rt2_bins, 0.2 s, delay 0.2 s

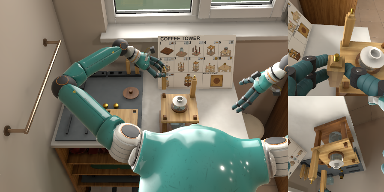R 328 -171 1133, 14 53 -84, -97 24 0, 126, tips 0 -75 146, 12 74 147, -12 74 147. L 483 148 1092, 9 -77 -64, -99 -11 -1, 15, tips 0 16 144, 12 -16 146, -12 -16 146. Base. Camera -471 95 1971, 67 10 -74, 11 -99 -4

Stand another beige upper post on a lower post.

0 128 128 128 128 128 128 0 128 128 128 128 128 128 128 128 128 115 126 125 129 129 133 254 128 128 128 128 128 128 128 128 128 128 128 128
